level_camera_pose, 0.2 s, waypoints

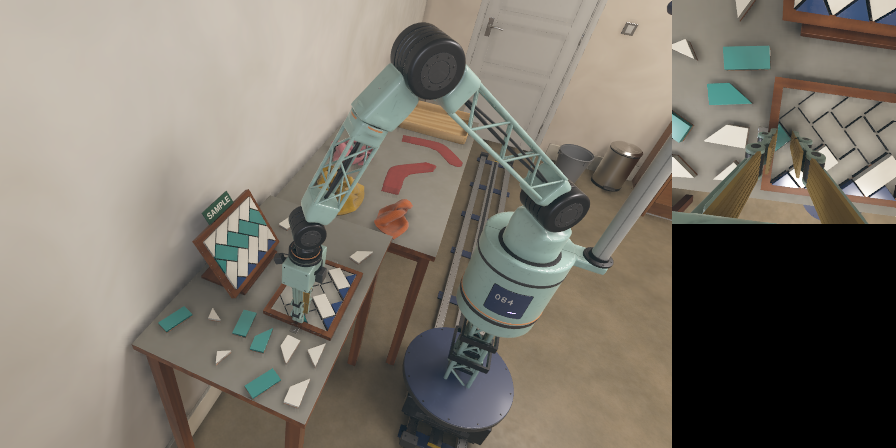R -3 1041 807, 0 100 0, 38 0 93, 26. Base. Camera 1084, 6 65 76, 100 -10 0
R499760452500600500538500593026 B500500500

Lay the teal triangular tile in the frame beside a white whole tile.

R499761452500600500538500593041
